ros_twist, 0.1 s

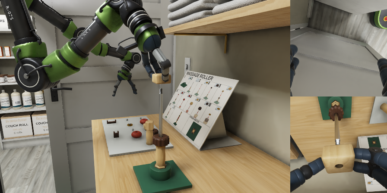R 443 -522 299, 37 -6 -93, 20 98 1, 37, tips 0 -27 129, 12 27 131, -12 27 131. L 636 241 107, 0 0 -100, -100 0 0, 126, tips 0 75 145, 12 -74 147, -12 -74 147. Base. Camera 141 -995 378, 45 87 -22, 89 -46 -1

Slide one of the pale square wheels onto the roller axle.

right_twist: {linear: {x: -0.005, y: -0.001, z: -0.061}, angular: {x: 0.00, y: 0.00, z: 0.00}}
right_gripper: {position: 0.022}
right_thumb: {thumb_x: 0.000, thumb_y: 0.000, thumb_z: 0.000}
right_index: {index_x: 0.000, index_y: 0.000, index_z: 0.000}
right_middle: {middle_x: 0.000, middle_y: 0.000, middle_z: 0.000}
left_twist: {linear: {x: 0.000, y: 0.000, z: 0.000}, angular: {x: 0.00, y: 0.00, z: 0.00}}
left_gripper: {position: 0.126}
left_thumb: {thumb_x: 0.000, thumb_y: 0.000, thumb_z: 0.000}
left_index: {index_x: 0.000, index_y: 0.000, index_z: 0.000}
left_middle: {middle_x: 0.000, middle_y: 0.000, middle_z: 0.000}
cmd_vel: {linear: {x: 0.000, y: 0.000}, angular: {z: 0.00}}
